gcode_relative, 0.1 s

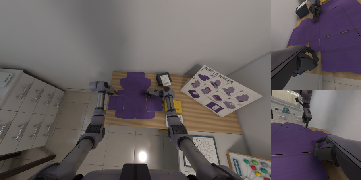R 478 -124 -8, -15 41 -90, 58 77 25, 0, tips 33 78 95, 27 116 119, 5 40 64, -11 37 59, -27 36 54. L 493 246 26, -13 23 -96, -46 84 27, 0, tips 33 -78 95, 26 -108 121, 5 -41 64, -11 -38 59, -27 -36 54. Base. Head 0 69. Camera 216 0 856, 36 0 -93, 0 -100 0

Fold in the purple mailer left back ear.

T1 G91 G1 X-0.1 Y0.1 Z-0.6
T2 G91 G1 X0.0 Y-1.3 Z-3.9 A-3.4 B0.2 C-0.1 S0.4
